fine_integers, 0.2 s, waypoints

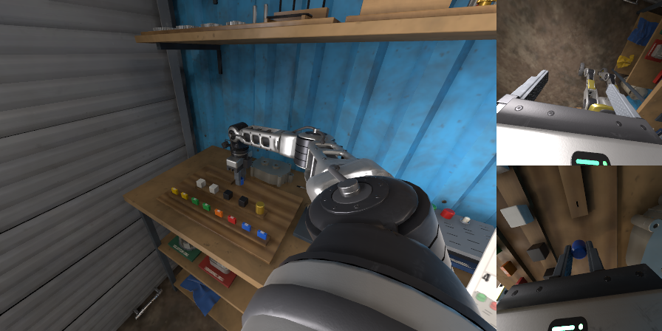R 436 -575 56, 0 0 -100, 1 -100 0, 26. L 340 301 354, 0 0 -100, 0 -100 0, 110. Base. Head -58 32. Camera 88 -76 507, 45 -72 -53, -85 -53 0
43590,-57474,5623,31383,195,-31,2603,33970,30051,35417,31412,5,-2,11000,0,0,0,-10129,5591

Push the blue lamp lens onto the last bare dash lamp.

39259,-59864,7050,31415,188,-78,0,33961,30052,35420,31414,4,3,11000,-17,0,0,-10108,5590
